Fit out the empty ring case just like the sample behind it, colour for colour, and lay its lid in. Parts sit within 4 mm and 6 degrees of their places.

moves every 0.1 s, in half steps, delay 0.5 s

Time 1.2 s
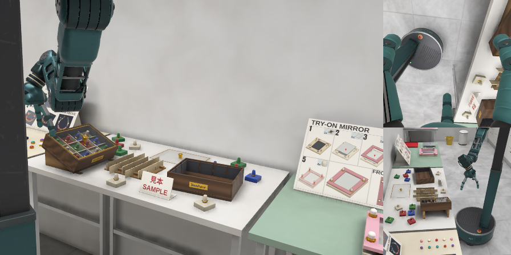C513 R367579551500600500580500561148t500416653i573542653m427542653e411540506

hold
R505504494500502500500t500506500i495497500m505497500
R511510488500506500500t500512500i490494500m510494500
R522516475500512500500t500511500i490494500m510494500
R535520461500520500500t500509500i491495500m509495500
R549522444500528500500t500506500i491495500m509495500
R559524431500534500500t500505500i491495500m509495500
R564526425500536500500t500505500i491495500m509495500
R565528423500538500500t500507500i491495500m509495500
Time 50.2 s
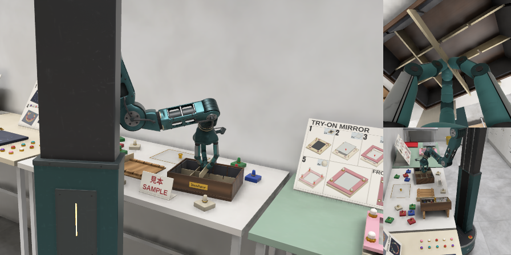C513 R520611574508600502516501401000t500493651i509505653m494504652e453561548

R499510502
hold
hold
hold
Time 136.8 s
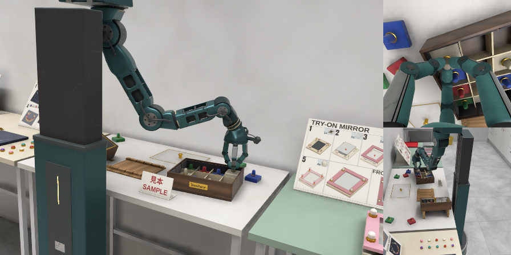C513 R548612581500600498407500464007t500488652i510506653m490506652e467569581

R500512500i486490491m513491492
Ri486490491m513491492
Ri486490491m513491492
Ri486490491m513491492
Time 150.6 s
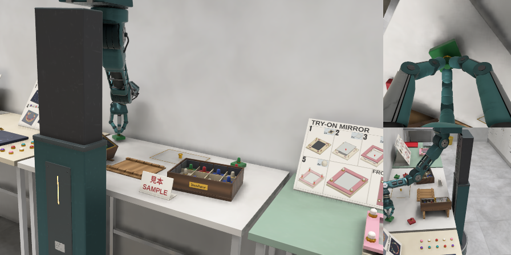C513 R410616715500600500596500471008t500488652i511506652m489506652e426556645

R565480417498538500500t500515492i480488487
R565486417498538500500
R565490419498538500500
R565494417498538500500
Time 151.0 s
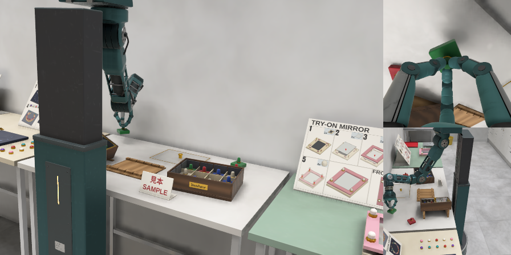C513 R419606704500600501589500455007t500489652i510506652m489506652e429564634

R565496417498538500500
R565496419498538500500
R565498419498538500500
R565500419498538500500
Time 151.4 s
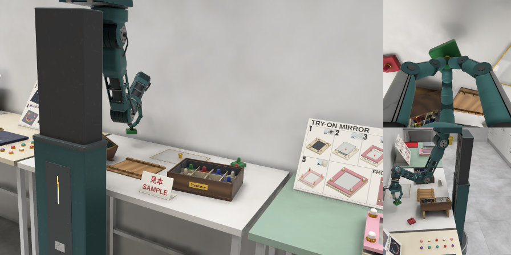C513 R431602689500600501576501435006t500489652i510506652m490506652e432573619

R565500417498538500500
R565498417498538498500
R565498419498538498500
R565500421498536500500
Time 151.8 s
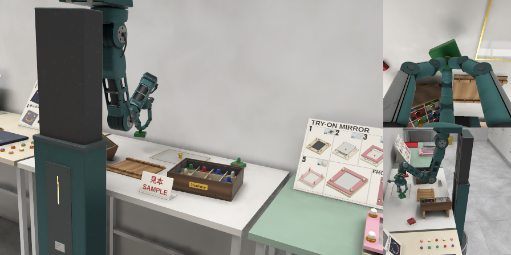C513 R444600671500600501555501416006t500489652i510506652m490506652e433577604

R565500419498536500500
R565500417498538498500
R565500419498538498500
R565500419498538500500
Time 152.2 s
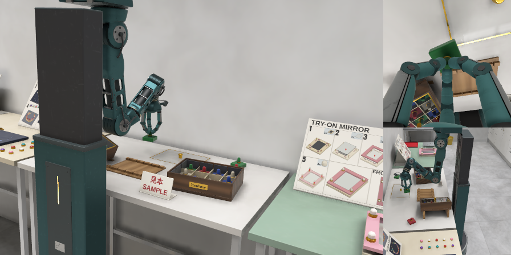C513 R460600652500600501526501404006t500489652i510506652m490506652e431579593

R567500419498538500500
R567500417498538500500
R567502417498538500500
R567500417498538500500
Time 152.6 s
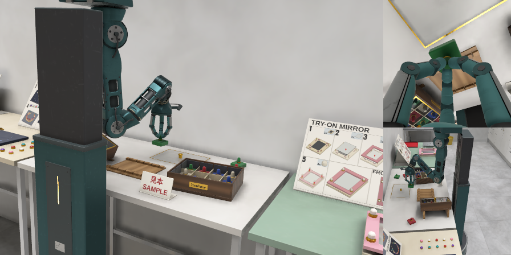C513 R473599634500600501499501400006t500489652i510506652m490506652e428580587

R567500419498536498500
R567500419496536497500
R567500417496538499500
R567500417498538500500
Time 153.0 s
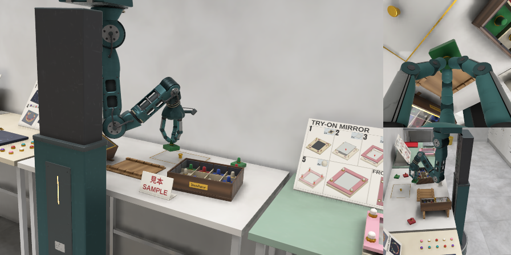C513 R487599617499600501471501404006t500489652i510506652m490506652e429580586

R565500417500538500500
R565500417498538498500
R565500419498538498500
R565500419498536500500
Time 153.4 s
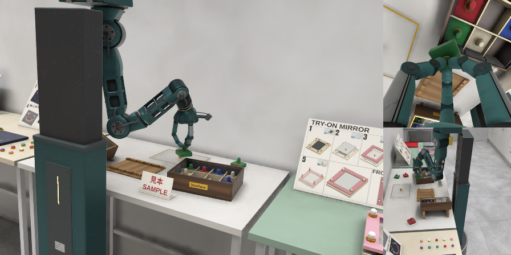C513 R500599600500600501447500415006t500489652i510506652m490506652e436579585

R565502419498538500500
R565504419498538500500
R563504420498536498500
R555506431498532498500
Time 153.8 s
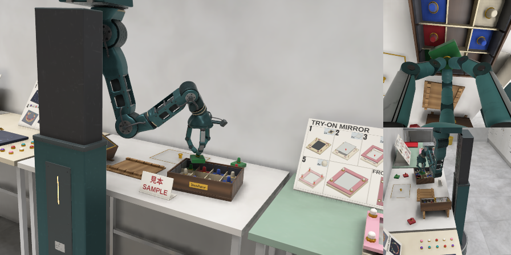C513 R512599584499600501428500431006t500489652i510506652m490506652e445577582

R545510444498526498500
R530514462498518498500
R518514476498510500500
R507510491t500513493i483490489m516491490
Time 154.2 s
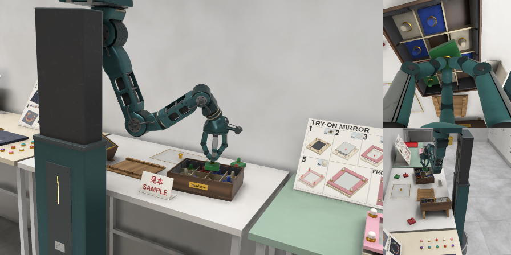C513 R528600565499600501410499457006t500489652i510506652m490506652e456574576

Rt500510495i486491492m513492492
Ri486491492
R500500500500500498500i486491492
Ri486491491
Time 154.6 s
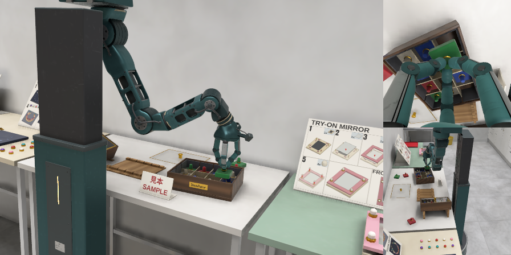C513 R536602555500600501404500472006t500489652i510506652m490506652e462570571

hold
hold
R502512502496502497500
R502524502495504495500
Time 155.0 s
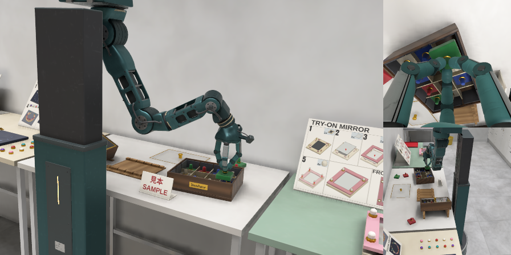C513 R537603553499600500404500473007t500489652i510506652m489506652e463570571

R502530498
R503526496
R501522494
R501516496
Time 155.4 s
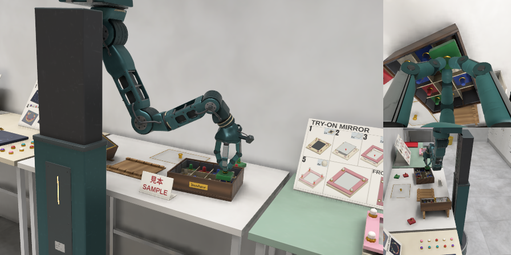C513 R537603553500600500404500473007t500489652i510506652m489506652e462570571

R500510498
R500506500
R500508502
R502510502
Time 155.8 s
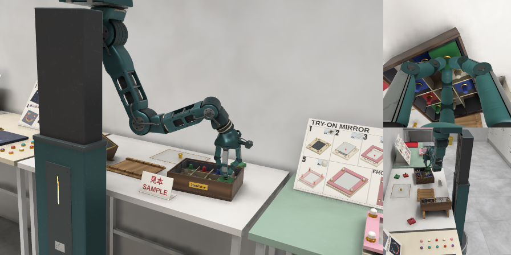C513 R537609553502600498403501475007t500489652i510506652m489506652e460571572

R499512504496500499500
R497514506490500497500
R497516508485500494500i486491491
R497514508485500494500i486491491
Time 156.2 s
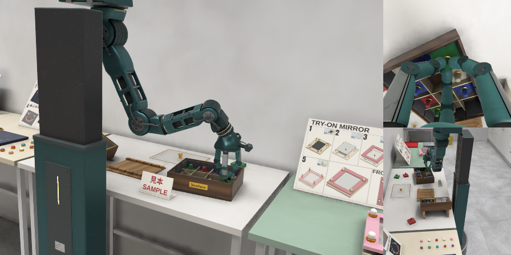C513 R537611552502600498403502475007t500489652i510506652m489506652e460571572

R499512506490500497500i486491491
R500512502i486490491m513492492
R500510500i486490491
Ri486490491
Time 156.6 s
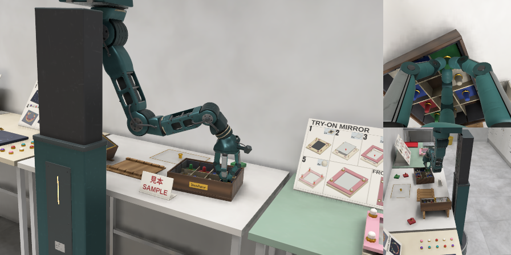C513 R537614553504600493403502475007t500489652i510506652m489506652e458572573

Rt500512494i485490490m514492491
Rt500513493i483489489m516490490
Rt500511494i486491491m513492492
R500500502t500504499i495497498m504497498
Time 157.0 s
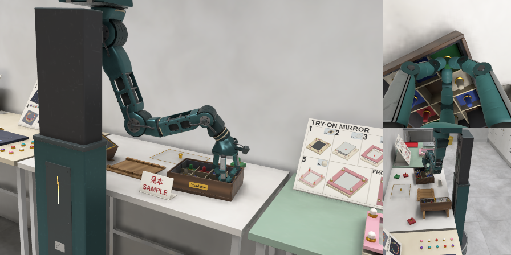C513 R537617554506599487403502475007t500489652i510506652m489506652e455574576

R500498502t500499500i501500500m499500500
Rt500498500i501501500m499501500
R500496502i501501500m498501500
R500488500t500498500i502501500m498501500
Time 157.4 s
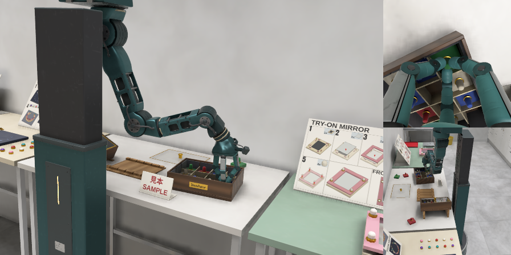C513 R537617554506599488403502475007t500489652i510506652m490506652e455574576

R500476502t500495500i505503499m495503500
R495454507500498500500t500494500i505503499
R487438518500492500500
R477444535500486500500
R464460553500480502500t500499500
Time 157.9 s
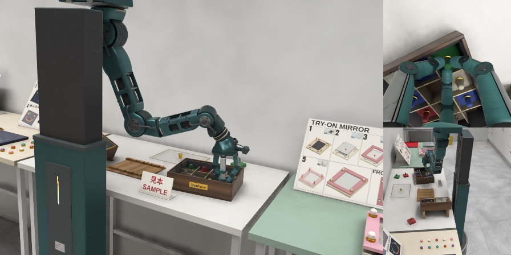C513 R537617554506599488403502475011t500486652i512507653m488507652e455574576

R451476569502472502500
R441484582502468502500
R436492585502466502500
R434496585502464502500
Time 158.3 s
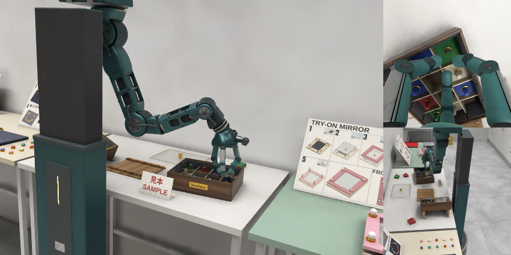C513 R536608556506599488404503472022t500481652i517510652m483510652e456574576

R435500583504464503500
R433504583504464503500
R431506583503464505500
R429506582501464504500
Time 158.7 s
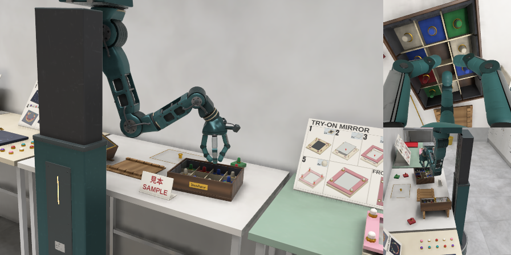C513 R528602567508599489410503457023t500480652i518510652m483510652e449576580

R429506580502464502500
R427508578502464502500
R426508576504464503500
R424508573503464505500
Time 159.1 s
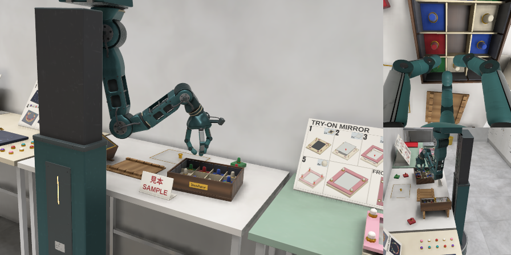C513 R512601588510599493426502433023t500480652i518510652m483510652e437579584

R424508573501464504500
R424510573502464502500
R422510571502464502500
R419508569501464504500
